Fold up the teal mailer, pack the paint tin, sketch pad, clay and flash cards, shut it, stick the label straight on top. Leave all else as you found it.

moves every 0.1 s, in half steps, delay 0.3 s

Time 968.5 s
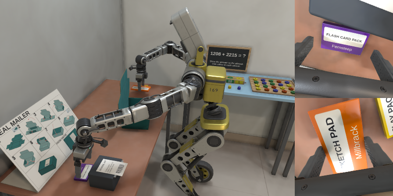C528 R490687645500600500527500596073e544623693 L431690448487599502484500401110e506628471

R509460426501536498500e462470461
R510466422500538500500e463474459
R510474418500538500500e463476454
R509482415500538500500
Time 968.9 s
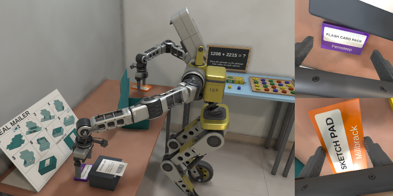C528 R491680633500600500547500588073e537618686 L431690448487599502484500401110e506628471

R506490416500538500500
R507496414498538499500
R507498414498536499500
R505500415500536500500
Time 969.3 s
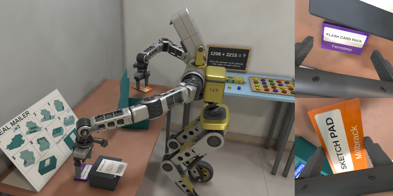C528 R493675615500600501569500572073e528613675 L431690448487599502484500401110e506628471

R499500413499538502500
R492500414499538502500
R487500417500538500500
R482506417500538500500
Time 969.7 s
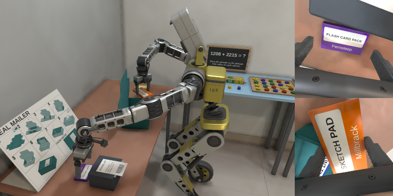C528 R494675597500600500586499551073e520612661 L431690448487599502484500401110e506628471

R479514420500536500500
R479534431499536502500
R483552441499536502500
R486568455499538502500
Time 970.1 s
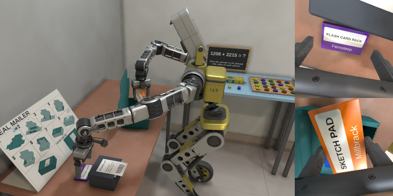C528 R491676578500600500597500524073e515612643 L431690448487599502484500401110e506628471

R490574468498534499500
R496560483498522499500
R500538496
R500518500
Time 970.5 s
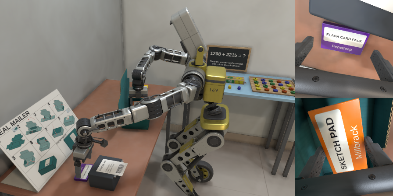C528 R487688567500600501600500497073e513620632 L431690448487599502484500401110e506628471

R500506500500498500514
R500500500
hold
hold
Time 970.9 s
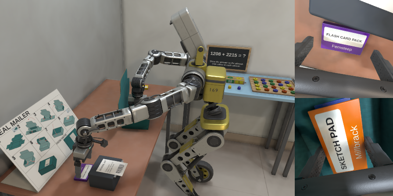C528 R487695565500600500600500491073e513622631 L431690448487599502484500401110e506628471

R500498500
R500482500
R500462504500498500500
R502450531500486500500
R504446558500472500500
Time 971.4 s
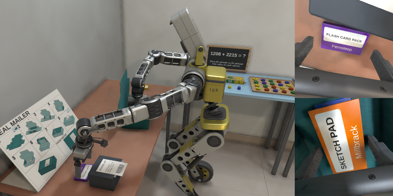C528 R487695565500600500600500491087e513622631 L431690448487599502484500401110e506628471

R505446571500464500500
R504450573500464500500
R504458580500464500500
R506468585500464500487
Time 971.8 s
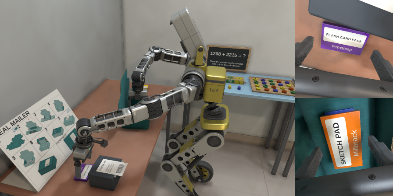C528 R487684574500600500600500505087e514615642 L431690448487599502484500401110e506628471

R507480587501464498500
R507490587501464498500
R505496588502464501500
R504500590502464501500
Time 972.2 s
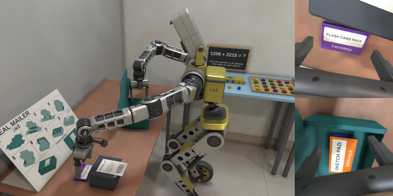C528 R489675591500600499595501532074e520612659 L431690448487599502484500401110e506628471

R504502590500464500500
R502502590501464498500
R500500589501464498500
R499500591500462500500e547504554
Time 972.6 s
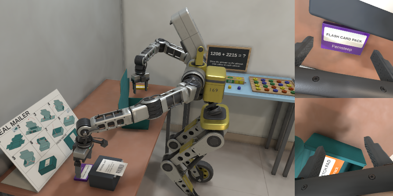C528 R490675610500600500583500556074e528614675 L431690448487599502484500401110e506628471

R498500590500462500500
R496500589502464501500
R496506589502464501500
R498512590500464500500
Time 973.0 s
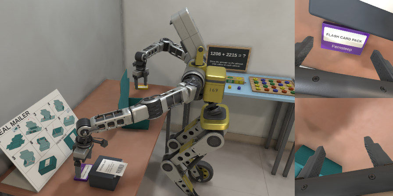C528 R490675630500600499565500576074e538615686 L431690448487599502484500401110e506628471

R497522587500464500500
R496532583500464500500
R496542578500462500500
R497546576500462500500
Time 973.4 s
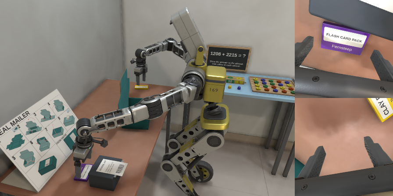C528 R490676649500600500542500591074e548619695 L431690448487599502484500401110e506628471

R497550575502464501500
R498546568502466501500
R499528545500478500500
R499510517500492500500
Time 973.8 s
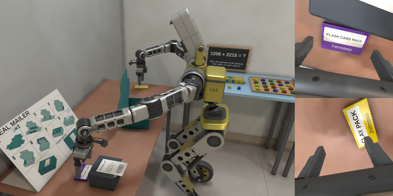C528 R489686666500600499516501599074e554625699 L431690448487599502484500401110e506628471

hold
hold
hold
hold
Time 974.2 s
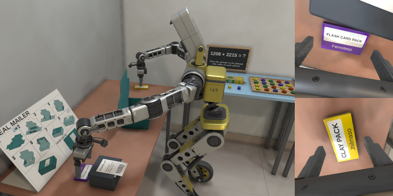C528 R489691674500600500503500600074e556626700 L431690448487599502484500401110e506628471

R499498497
hold
hold
hold
R502520501
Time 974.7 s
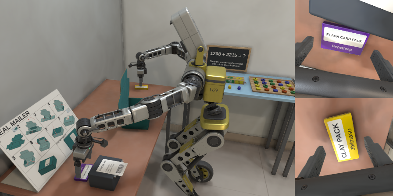C528 R489691673500600500503500600074e556626700 L431690448487599502484500401110e506628471

R504538502e498504499
R504542502e496506498
R500530500e494508498
R500518500e498508499
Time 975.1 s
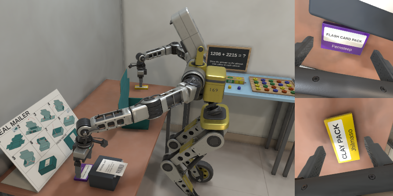C528 R489695674500600500503500600074e555627700 L431690448487599502484500401110e506628471

R500508500
R500502500
hold
R500500500500500500475
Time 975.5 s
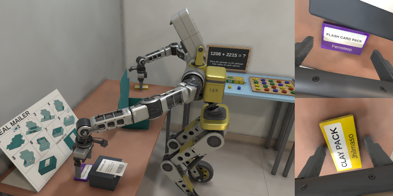C528 R489699673500600500503500600074e555628700 L431690448487599502484500401110e506628471

hold
hold
hold
R500498500
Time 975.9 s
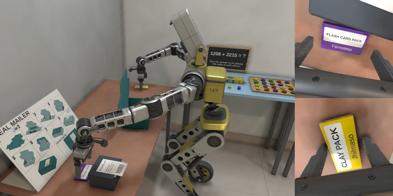C528 R489699673500600500503500600051e555628700 L431690448487599502484500401110e506628471

R500488500500500500497
R500472500
R500448500
R500432500
R498450499
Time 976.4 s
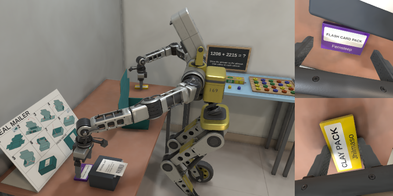C528 R490696673500600500503500600051e555628700 L431690448487599502484500401110e506628471

R500482500
hold
R500500500
R501496492500498500500 L500502500
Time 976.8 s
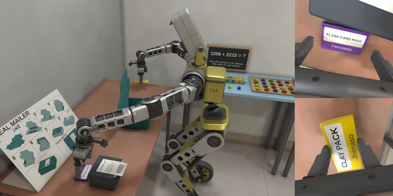C528 R489687674500600500503500600051e556624700 L431690448487599502484500401110e506628471

R505484461500484500500 L497520501
R511470427500470500500 L495536502500498500500
R514464408500464500500 L496540500
R515464407500464500500 L497532501
R517466407500464500500 L497518501
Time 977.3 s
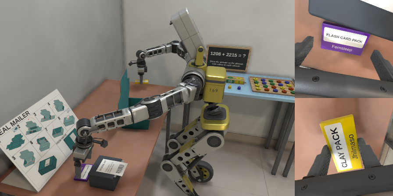C528 R490685668500600500495500600051e554623699 L430693449487599502485500401110e505630472

R515470405500464500500e461476473 L498508499500500500481
R515476405498462499500e455478466
R514484402498462499500e451482461 L500498500
R515492400500464500500 L500490500500500500494
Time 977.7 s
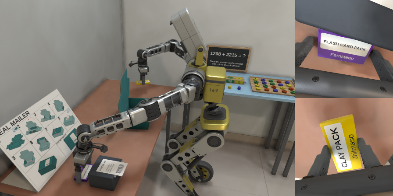C528 R493677648500600500469500595051e547619694 L430699449487599502485500401108e503632474

R515496400500464500500 L500474500
R516498403498464499500 L502448501
R516500403498464499500 L502432501
R515500400500464500500 L500450500
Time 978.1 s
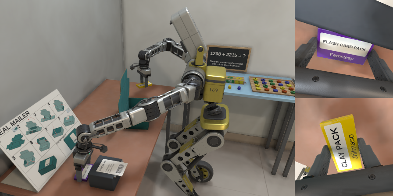C528 R496674627500600501444499583051e536616685 L430697449487599502485500401094e504631473

R513500401500464500500 L500482500
R504500402500464500500
R493500402498464499500
R477502404498464499500
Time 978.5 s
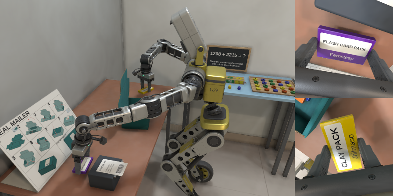C528 R499675605500600501424500564051e524616670 L430687449487599502485500401094e505627472

R466506408499464502500
R462522415499464502500
R461542421497462501500
R461560432498462499500
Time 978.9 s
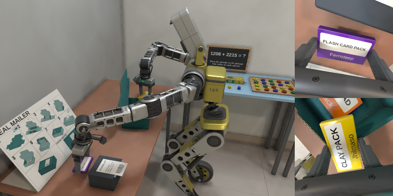C528 R496675584501600500409501542051e516617651 L430687449487599502485500401094e505627472

R467568443500466500500
R481556466499480502500
R493538491
R497520503499500502500
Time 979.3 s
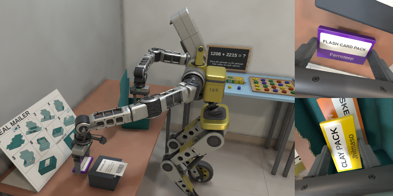C528 R488685568501600500401501515051e512625634 L430687449487599502485500401094e505627472

R499508502499500502515
R500502500
hold
hold
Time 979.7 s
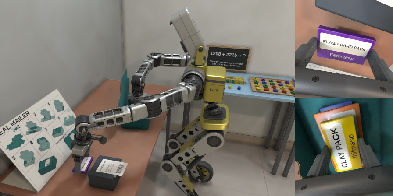C528 R487692565500600500400500509051e512628633 L430687449487599502485500401094e505627472

hold
hold
R499496502
R499480502
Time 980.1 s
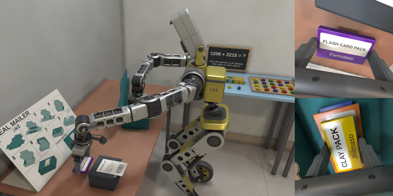C528 R487692565500600500400500509066e512628633 L430687449487599502485500401094e505627472

R502464505
R510454534
R516454567
R519456586 L500498500
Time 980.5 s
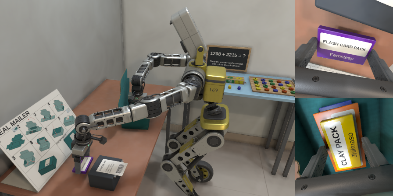C528 R487689566500600500400500509066e512626633 L430687449487599502485500401094e505627472

R521458586e520468584
R523462587
R522466589
R523472592
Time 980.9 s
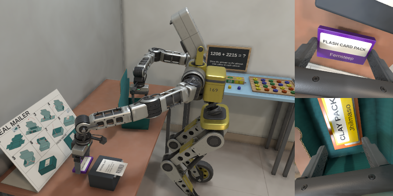C528 R490680580499600499400499509066e515619650 L430687449487599502485500401094e505627472

R523478592
R525482592
R524482594
R522484593
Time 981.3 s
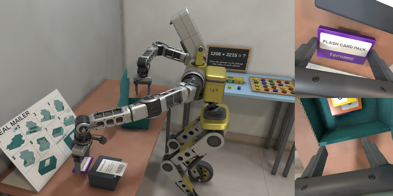C528 R495673599499600499400499509066e523616669 L430687449487599502485500401094e505627472

R521486586
R513490553
R505496519
hold
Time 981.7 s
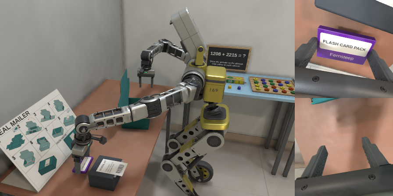C528 R501669619500600499400500509066e536617685 L430687449487599502485500401094e505627472

hold
hold
hold
L517478522e533474472
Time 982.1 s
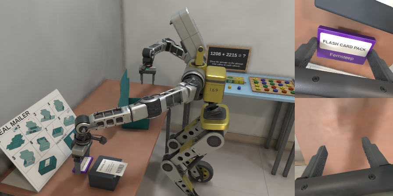C528 R502668624500600500400500509066e538617686 L430687449487599502485500401094e505627472

L534454544e562468450
L546444556500498500500e569482448
L548446561e562494459
L554456570
L558466576
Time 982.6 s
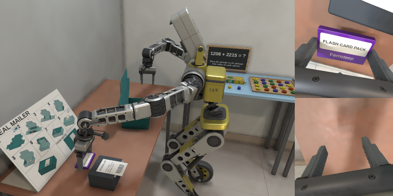C528 R502668623500600500400500509066e537617686 L434680455486599502485500401094e515623464

L560480579500498500500
L562490580
L562496580501498498500
L562500580
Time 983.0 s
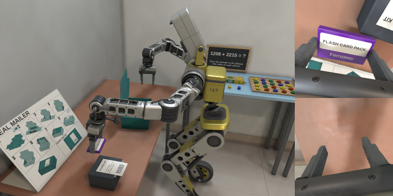C528 R502668623500600500400500509066e537617686 L446672470486599502486500401094e526625457

L562500580
L562500580
L562500580501498498500
L562500580
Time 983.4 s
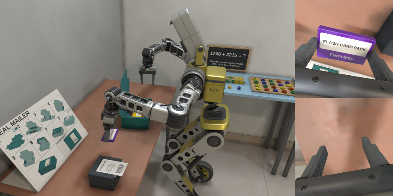C528 R502668623500600500400500509066e537617686 L460672487486599501488499401094e532629455

L559500583
L553500587
L545500590
L535500594500498500500e449456524
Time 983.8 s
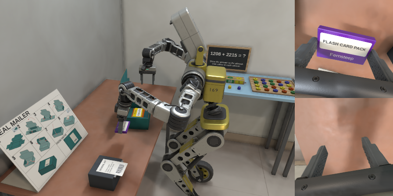C528 R502668623500600500400500509066e537617686 L473671504486599501489499401094e532629455

L522500598
L513500599
L508506601
L506514600503498499500
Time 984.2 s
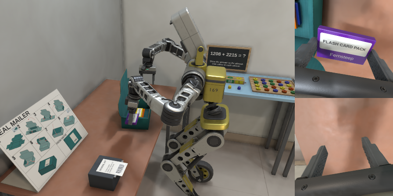C528 R502668623500600500400500509066e537617686 L482672523486599501489499401094e521620460

L505526597
L505538593e430474586
L504546590
L505552587502498501500
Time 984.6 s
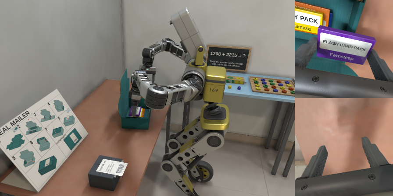C528 R502668623500600500400500509066e537617686 L484674544486599501491499400094e505611476

L502548564
L499538530
L497524507
L500512500500500500515
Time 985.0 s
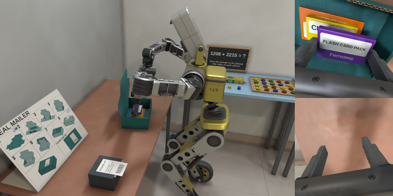C528 R502668623500600500400500509066e537616686 L486684563487599501491500400094e493610494

L500504500
hold
hold
hold
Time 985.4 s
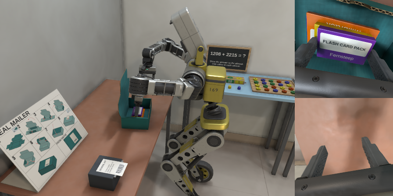C528 R502668623500600500400500509066e537616686 L486688565486599501492500400109e491612495

L500484500
L500456500
L497442492e518470483
L495444481
L492450473
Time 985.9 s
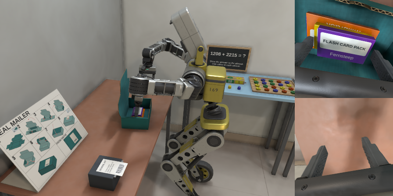C528 R502668623500600500400500509066e537616686 L486686565486599501492500400109e492610494

L490452472
L492464477
hold
hold
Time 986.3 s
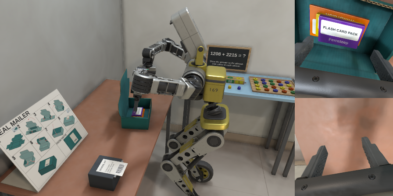C528 R502668623500600500400500509066e537617686 L485674560486599501491500400109e497606488

hold
L500500500
B498500500
B489500500
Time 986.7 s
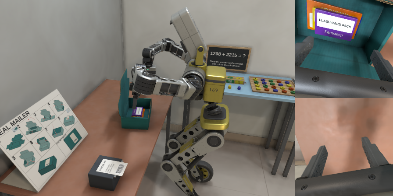C528 R502668623500600500400500509066e537617686 L484671558486599501491500400109e498606487

B475500500
B459500500
B449500500
B446500500
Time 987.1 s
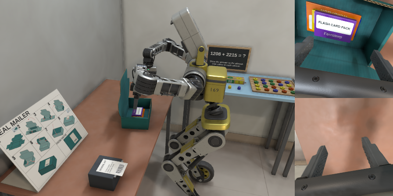C528 R506669622500600500400500509066e542617685 L488671557487599501491500400109e503606485

B450500500
B460500500
B475500500
B491500503
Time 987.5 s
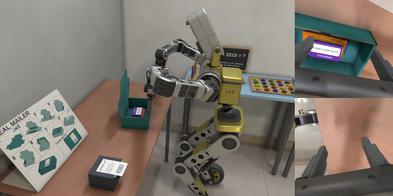C528 R528668616500600500400500509066e563617679 L510671551486599501491500400109e524606480

B500500514
B503500532
R499500497 L501500498 B501500547
B500500551
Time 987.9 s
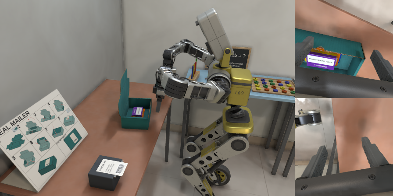C528 R533668614500600500400500508066e568617677 L516671548486599501493500400109e532606477

L501500498 B499500544
B500500528
L499500502
R501500503
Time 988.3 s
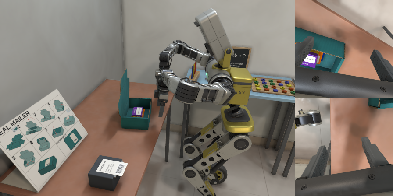C528 R527668601500600500400500494066e553617669 L520671534486599499507500400109e545606466

hold
hold
hold
R485498509504486506500 L470490499503510510500
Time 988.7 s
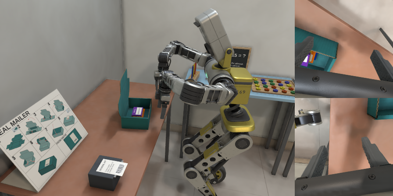C528 R527668600500600500400500492066e551617668 L520671533486599499509500400109e546606465

R472496516508472512500 L440480499505522519500
R464498520509466515500 L424480495507526525500
R462500519508464516500 L423488492506526526500
R464500520508464516500 L425492488506526526500
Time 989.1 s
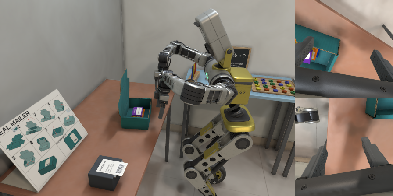C528 R524668602496600502402496482066e551616668 L514669533480598502501502400109e547607463

R464498520508466516540 L425494487507526525500e514514482
R464498520509466515540 L426492485507524525500
R465500518509466515535 L426486485506524526500
R463500515509466515500 L425484487505526526500
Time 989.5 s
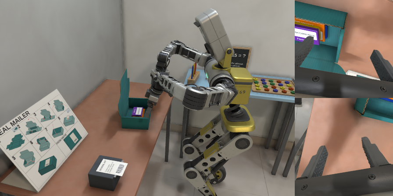C528 R516668606483598506411487457075e552616670 L498667531464592513481506402109e550610459

R462500513508466516500 L426484491505526524500
R461498510508466516500 L426484500507526525500
R461496506509466515500 L428486512507526525500
R460496503509466515500 L431490526506524526500e481508514
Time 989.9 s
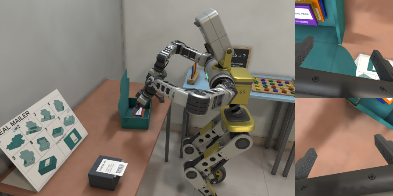C528 R508668610470595507427482435110e554617672 L481664528451584525462505408109e551614457

R460496498508466516500 L439492533505522524500e477506519
R461494495507464516500 L462496523503514514500e483504515
R461492490509464515500 L488498508502506505500
R462492487509466515500 L499498502
